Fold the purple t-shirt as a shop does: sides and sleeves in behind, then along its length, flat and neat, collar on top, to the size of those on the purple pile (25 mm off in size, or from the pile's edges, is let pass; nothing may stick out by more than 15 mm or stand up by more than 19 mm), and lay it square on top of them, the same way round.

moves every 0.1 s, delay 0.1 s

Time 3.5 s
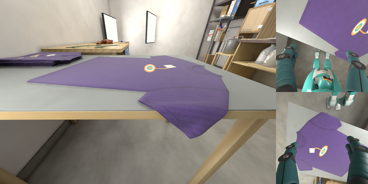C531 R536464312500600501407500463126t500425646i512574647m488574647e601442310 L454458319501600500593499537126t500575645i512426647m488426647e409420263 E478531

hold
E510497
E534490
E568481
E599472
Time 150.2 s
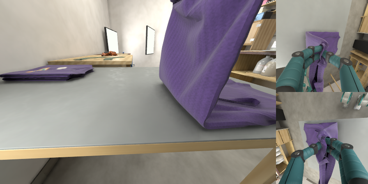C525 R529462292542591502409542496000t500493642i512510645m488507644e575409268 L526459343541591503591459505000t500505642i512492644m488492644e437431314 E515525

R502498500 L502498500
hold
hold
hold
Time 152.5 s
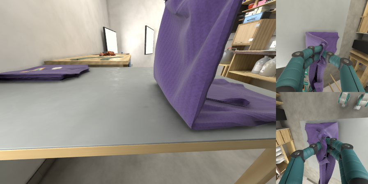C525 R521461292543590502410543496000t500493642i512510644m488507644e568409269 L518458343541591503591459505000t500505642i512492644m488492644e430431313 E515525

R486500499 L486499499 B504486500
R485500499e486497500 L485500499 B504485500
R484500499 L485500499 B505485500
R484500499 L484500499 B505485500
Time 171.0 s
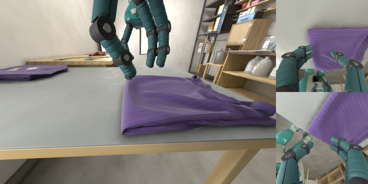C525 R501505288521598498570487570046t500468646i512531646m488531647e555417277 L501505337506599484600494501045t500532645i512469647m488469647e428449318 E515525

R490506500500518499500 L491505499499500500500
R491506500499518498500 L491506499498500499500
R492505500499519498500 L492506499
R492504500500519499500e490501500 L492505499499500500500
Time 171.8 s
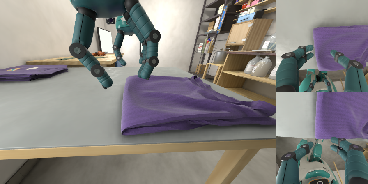C525 R493509288520597484596484521046t500468646i512531646m488531647e545420278 L493509336507598481600493500045t500532645i512469647m488469647e421451316 E515525

R497503499499512500500e498501500 L496503499
R497502500500510500500 L497502500
R497501500500507500500 L498502500
R498501500500505500500
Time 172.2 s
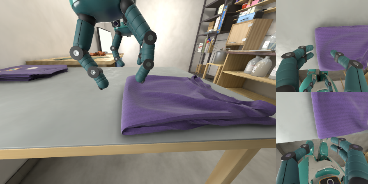C525 R492510287517596480598483506046t500468646i512531646m488531647e545420278 L492510336507598480600493500045t500532645i512469647m488469647e420451316 E515525

R499501500500503500500 L499500500
hold
hold
hold
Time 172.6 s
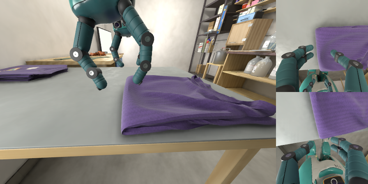C525 R491510287516596479599484501046t500468646i512531646m488531647e544420278 L492510336507598480600493500045t500532645i512469647m488469647e420452316 E515525

R501504501500499499500t500503500i500498500m500498500 L499504500500499500500t500498500i500502500m500502500
R502508501500498499500t500506498i500496499m500496499 L498508500500498500500t500494499i500505499m500505499
R502510501500497500500t500502500i500499500m500498500 L498511501500497500500t500499500i500501500m500501500
R503510501500497500500t500499500m500501500 L498510501500497500500
R503510501500497499500m500501501 L498510501500497500500
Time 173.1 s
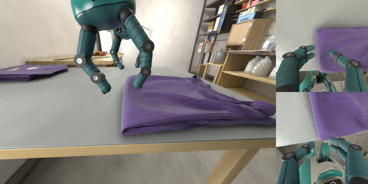C525 R492513288518596480598483504040t500472645i512529646m488528646e544422279 L491513336508598480600493504040t500529645i512472646m488472647e419453316 E515525

R502510500500497499500m500501500 L498510501m500499500
R501510501500497500500 L497510501500498500500
R502510501500497500500 L497509501500497500500
R503509501 L498509501500497501500e500500500
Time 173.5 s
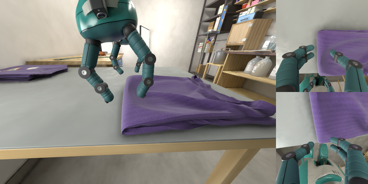C525 R493518288519596480598482508043t500470645i512529646m488529646e543425280 L490518337509598481599493507042t500530645i512471647m488471647e418455316 E515525

R502509501500498499500 L498510500500498501500
R501507501 L499507500500498500500
R501505500500499500500 L499506500
R500506500 L500506500
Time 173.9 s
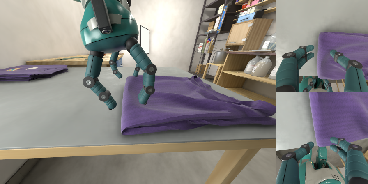C525 R494521289521596481598481510043t500470645i512529646m488529646e542426281 L489521337508598481599494510042t500530645i512471647m488471647e418455316 E515525

R500509500 L501508500
R500510500 L501509500
R500510500 L500510500
R500510500 L499511500
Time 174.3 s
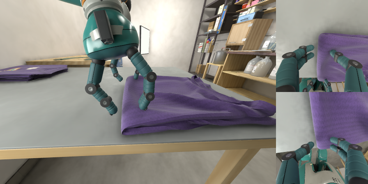C525 R494525289520596481598481511043t500470645i512529646m488529646e542429282 L489524337509598481599493511042t500530645i512471647m488471647e418458316 E515525

R500510500 L499510500
R500510500 L500510500
R500509500 L500510500
R500507499 L500508500
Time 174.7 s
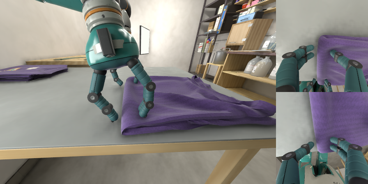C525 R494528289520596481598481511043t500470645i512529646m488529646e541431283 L489528337509598481599493511043t500530645i512471647m488471647e418459317 E515525

R500505500 L500505500
R501505500t500498501
Rt500497501
hold
Rt500496501i500499500
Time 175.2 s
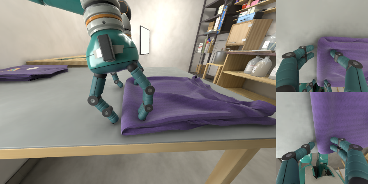C525 R494530289519596481598482511041t500472644i512530646m488530646e541432283 L489530337509598481599493511043t500530645i512471646m488471647e418460317 E515525

Rt500499501i500497500m500498500 Lm500501500
Rt500503500m500497499 Lt500496499i500503499m500504499
Rt500509498i500492498m500492498 Lt500490498i500508499m500509498
Rt500516496i500487497m500487497 Lt500484496i500513497m500513497
Lt500485496
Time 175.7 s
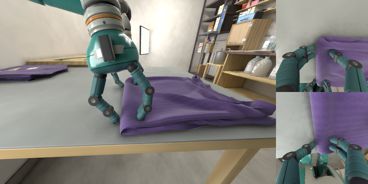C525 R494530289520596481598482511033t500477643i512527646m488525645e541432283 L490530337509598481599493511034t500526644i512475646m488476646e418460317 E515525

Rt500491503i500502502m500505502 Lt500505502i500496501m500494501
Rt500484505m500509503 Lt500512504i500491503m500490503
Rt500483505i500506503m500511503 Lt500514504i500489503m500488503
Rt500488503i500503502m500503501 Lt500510503i500496501m500498501
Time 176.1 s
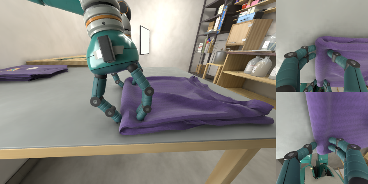C525 R494530289521596481598481511033t500477644i512526646m488528647e541432283 L489530337509598481599493511035t500526645i512475646m488473647e418460317 E515525

Rt500488503m500499500 Li500498501
Rt500495502i500498501m500495500 Lt500500501i500502500m500505499
Rt500503500i500496499m500495499 Lt500494498i500504499m500505498
Rt500510497i500491497m500491497 Lt500484495i500511497m500511497
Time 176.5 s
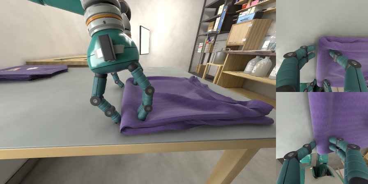C525 R494530289520596481598482511033t500476645i512526647m488526647e541432283 L489530337509598481599493511037t500528646i512474647m488474647e418460317 E515525

Rt500499500i500497499m500498499 Lt500477492i500517495m500516495
Rt500496501 Lt500482494i500514496
Rt500493502m500502501 Lt500509504i500493503m500493503
Rt500493502i500499501 Lt500517506i500488504m500487504
